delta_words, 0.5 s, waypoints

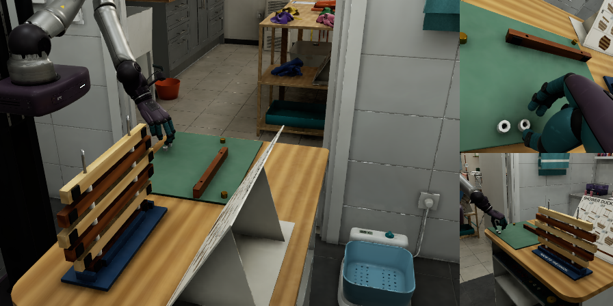R -215 638 1417, 8 99 8, 69 0 -72, 26, tips 15 27 124, 24 68 125, 7 67 125, -10 40 66, -21 39 60. Base. Camera 689, 0 44 90, 100 0 0

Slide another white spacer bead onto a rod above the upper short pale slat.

R right 1 down 27 tipaway 0 close 1t500500500m500499500r500500499l500500500 B500500500
